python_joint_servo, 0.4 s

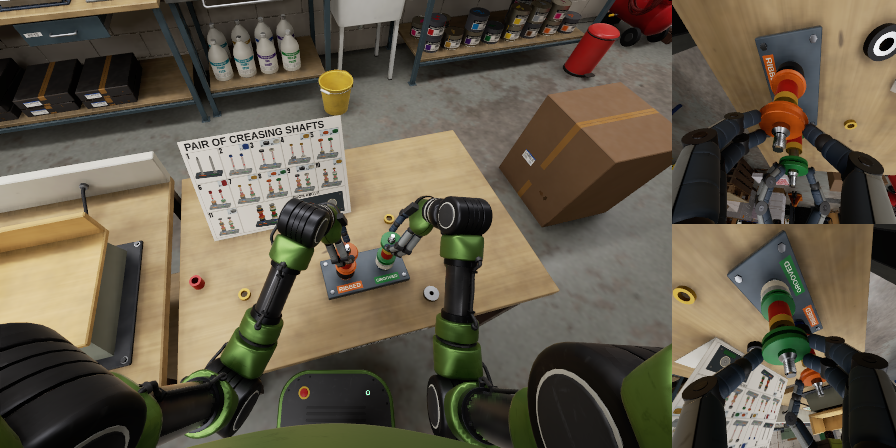R joints 3 -3 126 17 -85 -158, 472 -148 182, -2 46 -89, -98 16 10, 44, tips 0 -30 145, 12 33 147, -12 28 146. L joints -28 1 124 -1 -83 -144, 442 -26 183, -7 -38 -92, 100 0 -8, 41, tips 0 29 145, 12 -32 147, -12 -27 146. Torso joints 706. Base. Head 0 58. Camera 101 0 857, 52 0 -85, 0 -100 0
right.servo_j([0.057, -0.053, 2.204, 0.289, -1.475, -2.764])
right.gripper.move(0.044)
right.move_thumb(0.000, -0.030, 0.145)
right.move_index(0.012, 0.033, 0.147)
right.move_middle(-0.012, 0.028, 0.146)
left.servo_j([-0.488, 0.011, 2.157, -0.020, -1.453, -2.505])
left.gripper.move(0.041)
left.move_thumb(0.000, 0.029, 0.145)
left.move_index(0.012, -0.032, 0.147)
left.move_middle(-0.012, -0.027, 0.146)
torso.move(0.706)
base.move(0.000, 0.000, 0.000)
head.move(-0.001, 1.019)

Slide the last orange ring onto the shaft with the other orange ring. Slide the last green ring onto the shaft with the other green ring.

right.servo_j([0.056, -0.080, 2.164, 0.289, -1.407, -2.782])
right.gripper.move(0.030)
right.move_index(0.012, 0.032, 0.147)
left.servo_j([-0.490, -0.016, 2.118, -0.021, -1.386, -2.502])
left.gripper.move(0.027)
left.move_thumb(0.000, 0.028, 0.145)
left.move_index(0.012, -0.031, 0.147)
left.move_middle(-0.012, -0.026, 0.146)
